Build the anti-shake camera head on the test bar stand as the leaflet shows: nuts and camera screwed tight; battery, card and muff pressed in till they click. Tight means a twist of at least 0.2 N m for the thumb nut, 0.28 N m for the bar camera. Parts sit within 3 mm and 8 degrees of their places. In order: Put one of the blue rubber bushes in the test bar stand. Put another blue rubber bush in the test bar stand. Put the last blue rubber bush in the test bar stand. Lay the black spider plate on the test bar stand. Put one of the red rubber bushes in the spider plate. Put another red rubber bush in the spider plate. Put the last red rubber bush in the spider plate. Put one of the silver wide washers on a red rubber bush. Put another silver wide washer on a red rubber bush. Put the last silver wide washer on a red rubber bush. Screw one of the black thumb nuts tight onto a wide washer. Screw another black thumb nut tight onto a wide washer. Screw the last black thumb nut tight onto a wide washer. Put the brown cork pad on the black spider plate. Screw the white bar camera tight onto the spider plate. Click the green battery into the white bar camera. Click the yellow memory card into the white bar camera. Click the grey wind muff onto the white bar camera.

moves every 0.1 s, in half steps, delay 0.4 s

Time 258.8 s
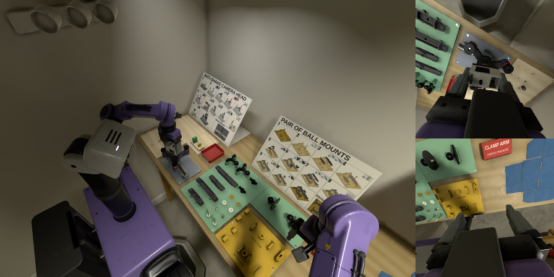C545 R565648288500600500561500421094e524630225 L455667403500600500431500573064e382640435

L500502500500640500500
L500502498500640500500
L500502498500640500500e518528509
L500502498500638500500
L500502498500620500500
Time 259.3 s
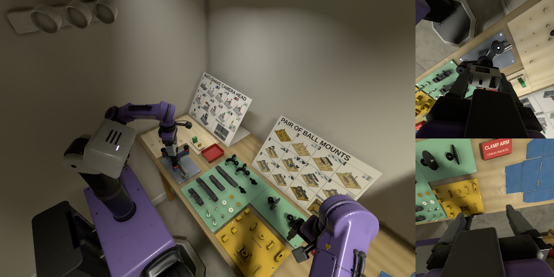C545 R565648288500600500561500421094e524630225 L455667404500600500518500598064e385644437

L500502498500578500500
hold
hold
hold
hold
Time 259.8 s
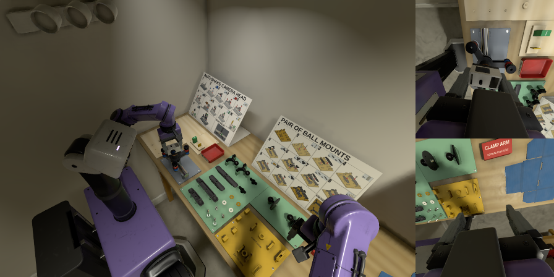C545 R565648288500600500561500421094e524630225 L455668404500600500595500530064e388649438

L500500500
hold
hold
hold
L500500500500500500517
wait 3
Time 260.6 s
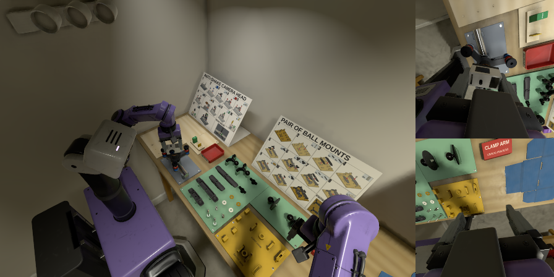C545 R565648288500600500561500421094e524630225 L455668404500600500598500521064e389650438

L500500500500490500500
L500500498500450500500
L500500498500406500500
L500500498500374498500
L498500500500362498500
L498500500500360498500e482482493
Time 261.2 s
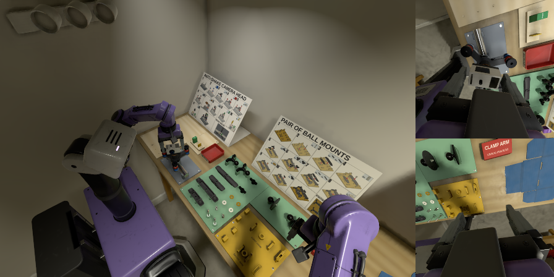C545 R565648288500600500561500421094e524630225 L455668404500600500597500522081e389650438

L500500500500360500500
L500500500500362500500
L500500500500362500500
L500498500500362500500
L500498500500360500500
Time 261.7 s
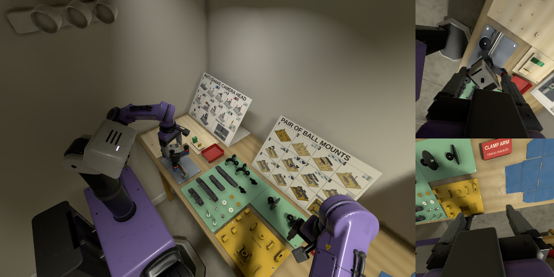C545 R565648288500600500561500421094e524630225 L455668403500600500538500592081e385644437

L500498500500360500500e490484494
L500500500500360500500
L500500500500362500500
L500500500500366500500
L500500500500386500500
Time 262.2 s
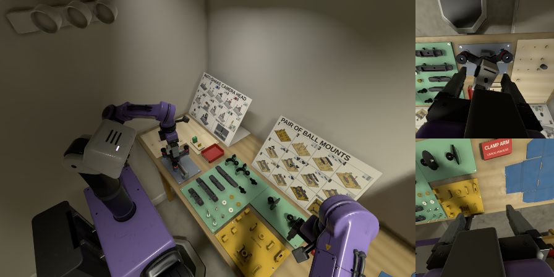C545 R565648288500600500561500421094e524630225 L455668403500600500439500580081e382639435

L500500500500410500500
L500500500500446500500
hold
hold
hold
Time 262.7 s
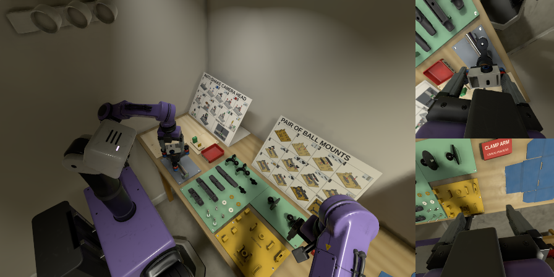C545 R565648288500600500561500421094e524630225 L455668403500600500400500502081e380636433

L500500500500500500477
hold
hold
hold
L500500500500502500493
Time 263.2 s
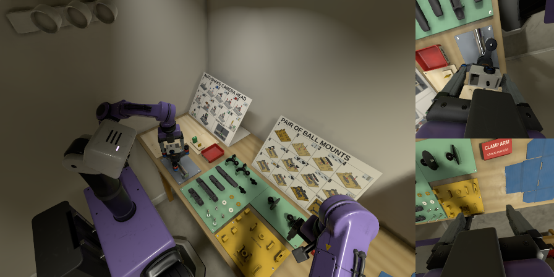C545 R565648288500600500561500421094e524630225 L455668403500600500402500478079e379635432

L500500500500530500504
L500500500500574500500e508516508
L500500500500614500500
L500500500500632500500
L500500500500638500500
L500500500500638500500
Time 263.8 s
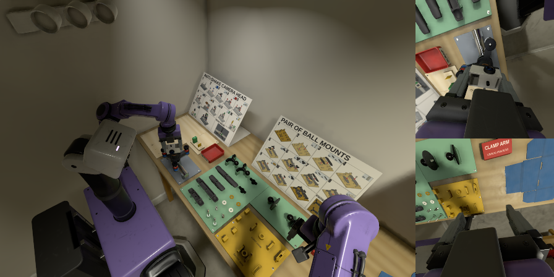C545 R565648288500600500561500421094e524630225 L455668403500600500401500487064e379635432

L500500500500640500500e512522511
L500500500500640498500
L500500500500640500500
L500500500500638500500
L500500500500638500500e516524509
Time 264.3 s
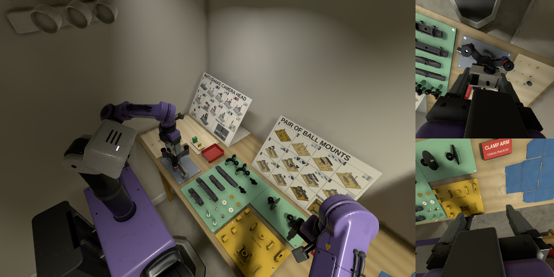C545 R565648288500600500561500421094e524630225 L455668403500600500434500575064e382639434

L500500500500640500500
L500500500500640500500
L500500500500640500500
L500500500500626500500e518528509
L500500500500608500500
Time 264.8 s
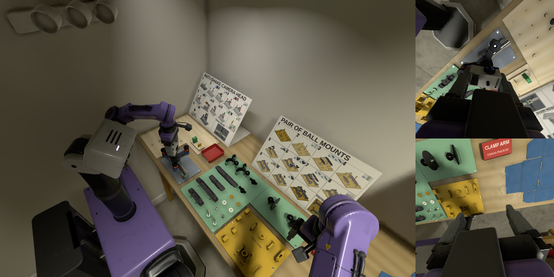C545 R565648288500600500561500421094e524630225 L455668404500600500541500591064e385645437

L500500500500576500500
hold
hold
hold
hold
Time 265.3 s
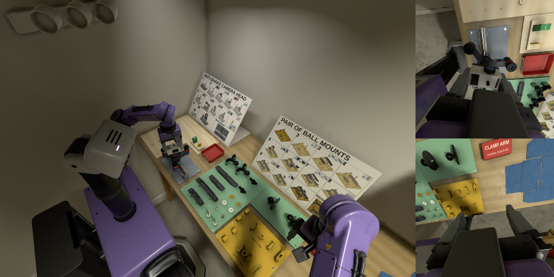C545 R565648288500600500561500421094e524629225 L455668404500600500595500530064e388649438

L500500500500500500517
hold
hold
hold
L500500500500490500500
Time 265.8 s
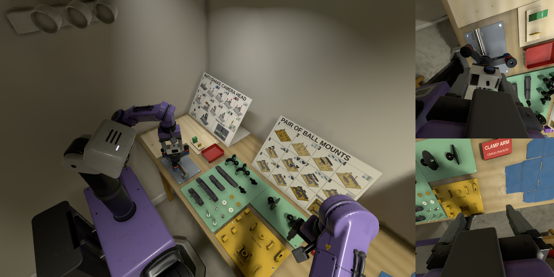C545 R565648288500600500561500421094e524630225 L455668404500600500598500520081e388650438

L500500500500450500500
L500500500500406500500
L498500500500374500500
L498498500500364498500
L500498500500362498500e484480493
L500498500500362498500
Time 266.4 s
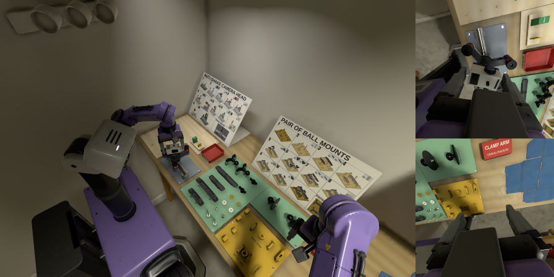C545 R565648288500600500561500421094e524630225 L455668404500600500590500543081e388648438

L500500500498360500500
L500500500500360500500
L500500500500360500500
L500500500500362500500
L500500500500362500500e490482492
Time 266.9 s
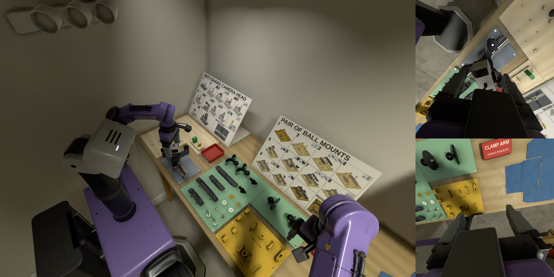C545 R565648288500600500561500421094e524629225 L455668404500600500521500598081e385644437

L500500500500362500500
L500500500500360500500
L500498500500366500500
L500498500500384500500e490486494
L500498500500410500500
